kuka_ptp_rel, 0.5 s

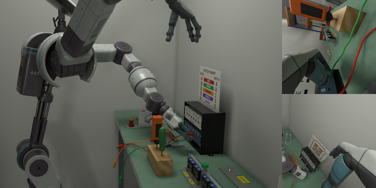R joints 19 122 22 123 108 -66 43, 500 -334 1457, 0 0 -100, 100 0 0, 119, tips 21 -14 152, 30 130 154, 6 130 155. L joints 104 10 -123 103 -5 -24 48, 610 -278 960, 67 -28 -69, 30 95 -10, 0, tips 24 -44 153, 24 -73 155, 9 -56 78. Torso joints 544. Base. Camera -346 -1419 1470, 50 85 -19, 86 -50 2

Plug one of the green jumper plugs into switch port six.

R: PTP_REL {A1 0.08, A2 -0.09, A3 -0.06, A4 0.01, A5 -0.02, A6 -0.04, A7 -0.04}
L: PTP_REL {A1 1.96, A2 -1.64, A3 -1.58, A4 -0.94, A5 1.53, A6 0.88, A7 -0.67}
L: GRIP(0.0)
